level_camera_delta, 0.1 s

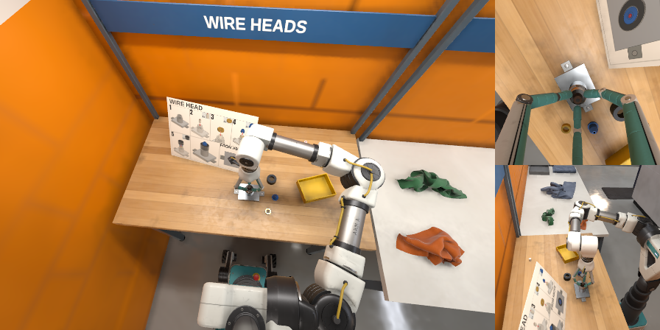R 5 829 325, 0 100 0, 88 0 48, 25, tips 0 -17 200, 17 10 199, -17 10 199. Base. Head 5 62. Camera 905, 0 89 47, 100 0 0

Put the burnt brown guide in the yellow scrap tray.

R500500500500500500492t500505500i496498500m504498500 B500500500
